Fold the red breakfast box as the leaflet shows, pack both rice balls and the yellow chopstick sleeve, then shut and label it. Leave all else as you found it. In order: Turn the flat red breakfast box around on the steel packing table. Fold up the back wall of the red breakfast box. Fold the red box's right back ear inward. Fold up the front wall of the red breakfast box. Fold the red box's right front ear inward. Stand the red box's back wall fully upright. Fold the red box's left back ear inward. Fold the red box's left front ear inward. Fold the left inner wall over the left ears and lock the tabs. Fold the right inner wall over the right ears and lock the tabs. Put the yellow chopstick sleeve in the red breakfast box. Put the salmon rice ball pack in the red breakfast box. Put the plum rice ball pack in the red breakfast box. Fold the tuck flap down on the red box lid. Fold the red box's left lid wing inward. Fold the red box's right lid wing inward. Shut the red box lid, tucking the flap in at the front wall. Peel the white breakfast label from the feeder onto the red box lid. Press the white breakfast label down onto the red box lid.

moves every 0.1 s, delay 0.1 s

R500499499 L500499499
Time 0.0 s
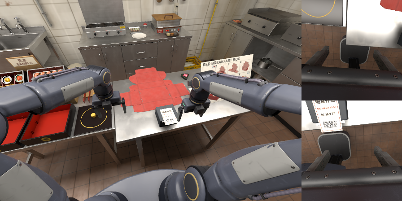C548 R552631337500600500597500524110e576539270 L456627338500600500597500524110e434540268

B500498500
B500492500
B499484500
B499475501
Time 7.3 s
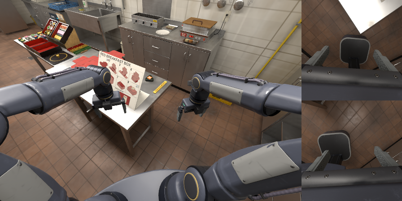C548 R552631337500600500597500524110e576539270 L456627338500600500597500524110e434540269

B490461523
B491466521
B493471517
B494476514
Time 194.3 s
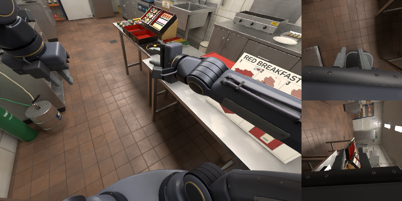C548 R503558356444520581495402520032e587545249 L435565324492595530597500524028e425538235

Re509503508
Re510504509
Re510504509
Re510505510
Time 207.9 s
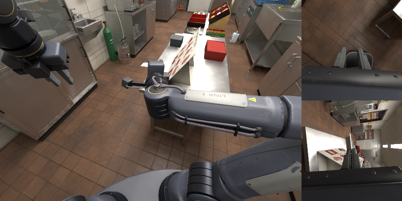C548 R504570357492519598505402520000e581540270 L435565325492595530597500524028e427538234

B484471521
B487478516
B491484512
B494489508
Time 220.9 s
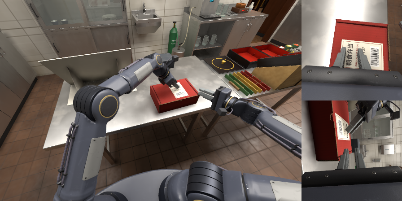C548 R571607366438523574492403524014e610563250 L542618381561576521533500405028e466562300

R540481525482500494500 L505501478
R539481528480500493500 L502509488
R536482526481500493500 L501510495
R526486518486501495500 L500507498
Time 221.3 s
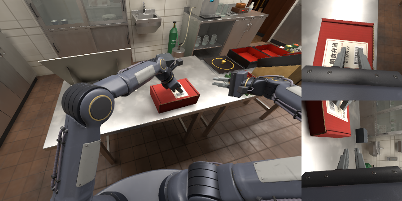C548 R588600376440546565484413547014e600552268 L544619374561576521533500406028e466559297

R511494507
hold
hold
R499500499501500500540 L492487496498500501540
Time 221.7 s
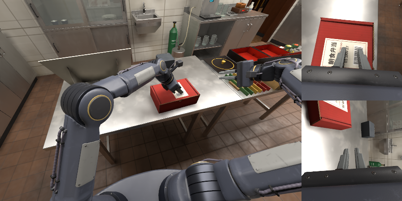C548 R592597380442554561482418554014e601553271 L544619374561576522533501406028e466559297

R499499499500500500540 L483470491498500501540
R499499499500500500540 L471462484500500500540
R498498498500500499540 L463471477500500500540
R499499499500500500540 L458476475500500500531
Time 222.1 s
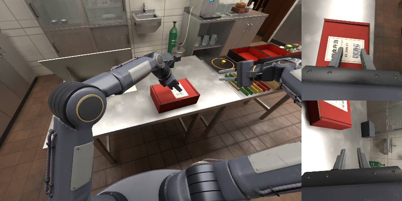C548 R592598380442554561482418554041e600553271 L536609370561577521533500406056e457551290

R499499499500500500532 L457477474
L458477474
L459477474
L458477473e475485467
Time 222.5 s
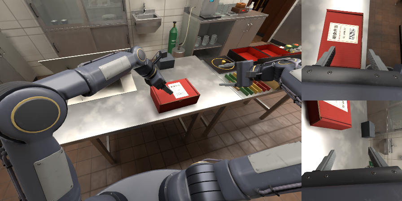C548 R592598380442554561482418555080e601553271 L520600360561576522533500406080e444543277

L460479475
L475486483
hold
L499500499
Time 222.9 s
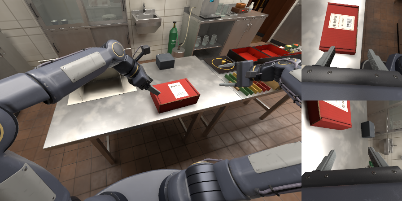C548 R592598380442554561482418555080e601553271 L507593352561576521533500406080e438540269

hold
hold
hold
R499498498
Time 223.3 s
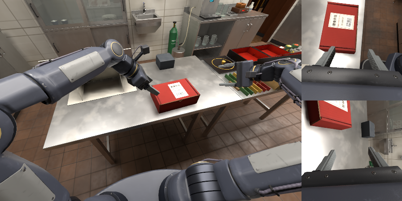C548 R592598380442554561482418555080e601553271 L507593352561577521533500406080e438540269

hold
hold
hold
hold
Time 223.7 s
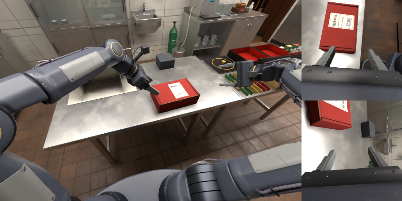C548 R592597380442554561482418555080e601553271 L507593352561577521533500406080e438540269

hold
hold
hold
hold
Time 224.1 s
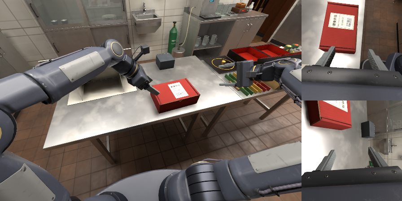C548 R592597380442554561482418555080e601553271 L507593352561577521533500406080e438540269

hold
hold
hold
hold
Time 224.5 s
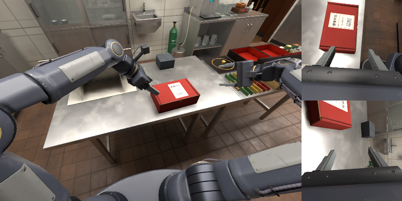C548 R592597380442554561482418555080e601553271 L507593352561577521533500406080e438540269

done
